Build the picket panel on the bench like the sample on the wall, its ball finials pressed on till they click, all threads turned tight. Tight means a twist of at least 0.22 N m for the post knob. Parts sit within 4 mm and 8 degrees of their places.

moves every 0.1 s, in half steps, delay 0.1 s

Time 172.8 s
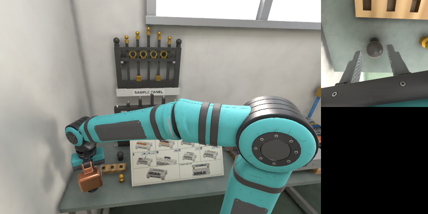C526 R433645369501600500592499539045

hold
R503508499
hold
R503500499
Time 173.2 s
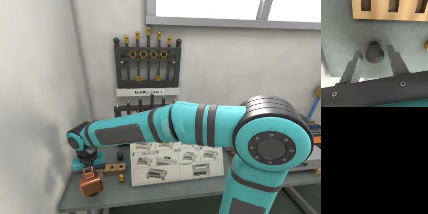C526 R433650369500600501592499539045

hold
R503496499500500500460
R503496499500500500460
R503498499499500502460
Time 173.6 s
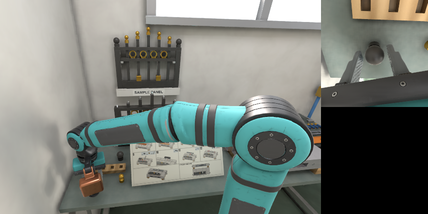C526 R433650369500600500592499539043

R502498501499500502490
R502492501500500500490
R503480499500500500490
R503466499
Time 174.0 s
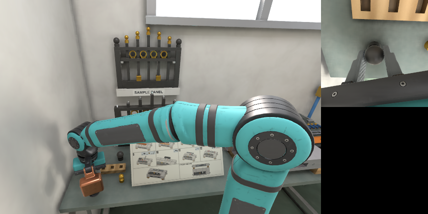C526 R433650369500600500592500539032

R503452499
R503454499
hold
R501484498
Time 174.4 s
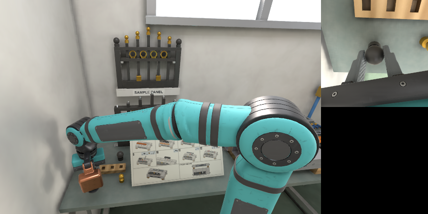C526 R434644369500600500592500539032

hold
hold
hold
R506478519500504500500
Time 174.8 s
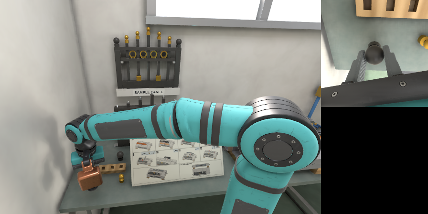C526 R433642369500600500592500539032

R512454542500508500500
R516424573500512500500
R522404594500512500500
R525390609500510500500
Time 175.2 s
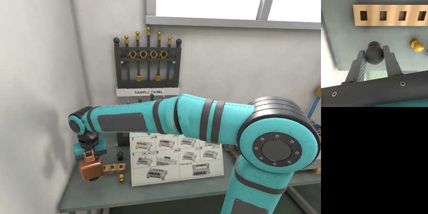C526 R435635376500600500594500535032

R527384615500508500500
R528380617503506499500
R529380618503506499500
R529380618503508499500
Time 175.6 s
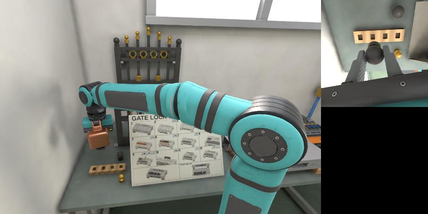C526 R439617395500600499595500531032

R529380618501510498500
R527380619501512498500
R525382618500514500500
R526386616500516500500
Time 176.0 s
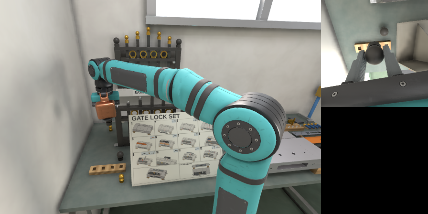C526 R443598414501600499597500526032

R524390611500516500500
R521406596500516500500
R516426575500514500500
R510454546
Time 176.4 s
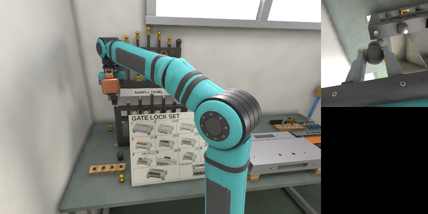C526 R446581432500600498599500517032

R507476522
hold
hold
hold
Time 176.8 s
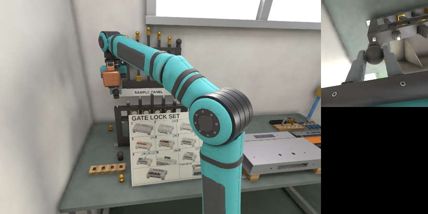C526 R447577436500600499599500514032

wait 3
R501498498
hold
hold
R501516498501500498500
R502536496
R502548496
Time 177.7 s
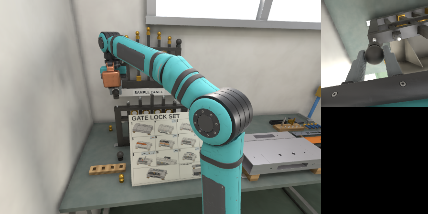C526 R447578436501600499599499514032

R502546496
R502534496
R501524498
R503516499
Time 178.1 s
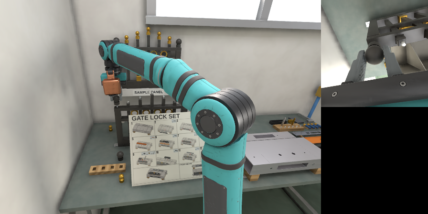C526 R447586436501600499599499514032

R503510499500508500500
R503506499500546500500
R503500499500592500500
R501498498502628501500
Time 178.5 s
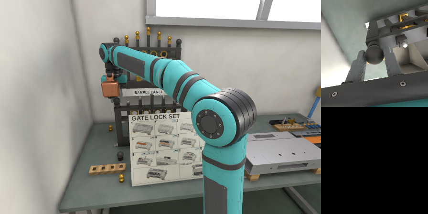C526 R447588436501600499600499502032

R501498498502644501500
R501498498502648501500
R501498498501648503500
R502498496501646503500
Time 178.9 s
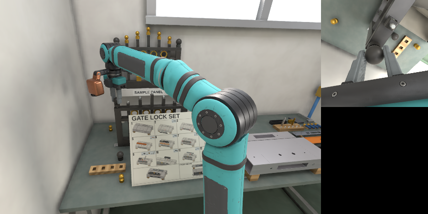C526 R447588436500600499572499431032

R502498496501644503500
R502498496502644501500
R502498496502642501500
R502498496502642501500
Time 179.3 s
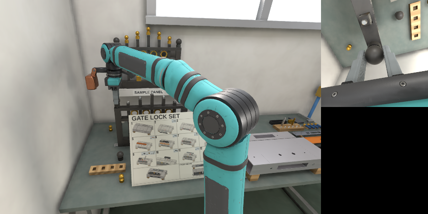C526 R447588436498600499499499400032

R502498496502642501500
R502498496502642501500
R502498496501642498500
R502498496501642498500
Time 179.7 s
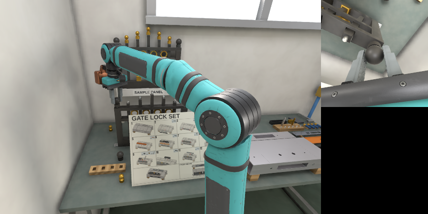C526 R447588436498600501428499431032

R502498496500642500500
R500498496500642500500
R500498496500642500500
R500498496500642500500
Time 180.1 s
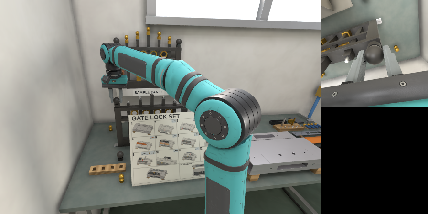C526 R447588436499600502400499504032

R500498496500642500500
R500498496500642500500
R500498496500644500500
R499498497500646500500
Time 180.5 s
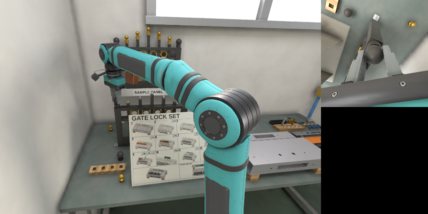C526 R447588436501600502433499574032

R499498497500648500500
R499498497500650500500
R499498497500650500500
R499498497500632500500
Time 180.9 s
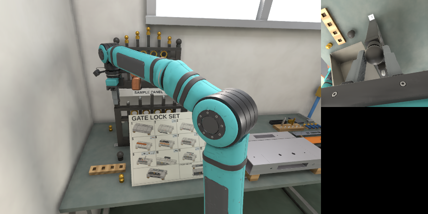C526 R447588436502600501510499599032

R499498497502588501500
R499498497502544501500
hold
R499498497500504500500
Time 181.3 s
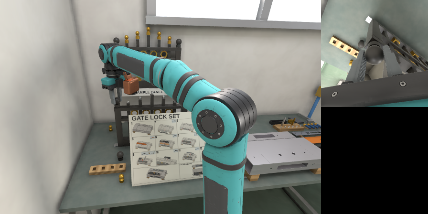C526 R447588436502600500556499583032

hold
hold
R501498498500500500500
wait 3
R501498498500500500500
hold
hold
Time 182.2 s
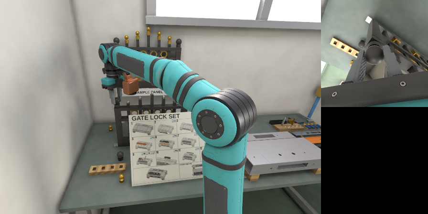C526 R447588436502600500557499582032

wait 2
R501498498501458503510
R501498498500418504500
R501498498500382504500
R503498499499368502500
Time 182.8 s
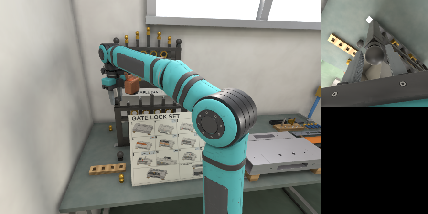C526 R447589436501600500542499591042

R503498499499362502500
R501498498500358500500
R501498498500356500500
R501498498500356500500
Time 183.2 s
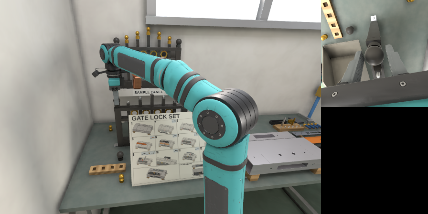C526 R447589436500600500469500595042

R503498499500356500500
R503498499500356500500
R503496499499356502500
R503496499499356502500
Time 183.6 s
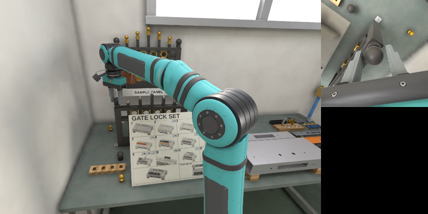C526 R447589436500600500410500543042

R503498499499356502500
R503498499500356500500
R502498496500356500500
R501496498500356500500
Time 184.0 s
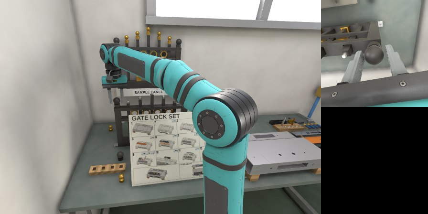C526 R447589436500600500407500464042

R501498498499356502500
R503498499499356502500
R503498499499356502500
R503496499500356500500
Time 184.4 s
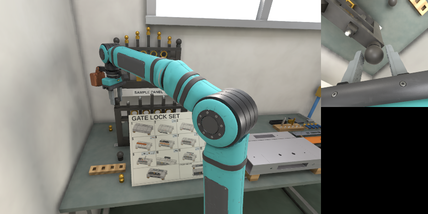C526 R447589436500600500462500408042

R503496499500356500500
R503498499500356500500
R503498499500356500500
R503498499498356499500
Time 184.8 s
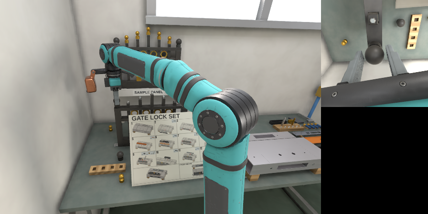C526 R447589436500600500541500409042

R503498499498354499500
R501498498498354499500
R501498498500356500500
R501496498500356500500
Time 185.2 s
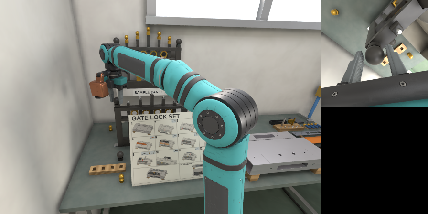C526 R447589436500600500595500467042

R503496499500376500460
R503498499500454500460
R501498498500542500467
R501498498500608500500
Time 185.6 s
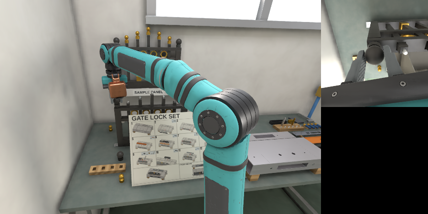C526 R447588436500600500594500534033

R501498498500636500500
R501498498500644500500
R501498498500644500500
R501498498500644500500
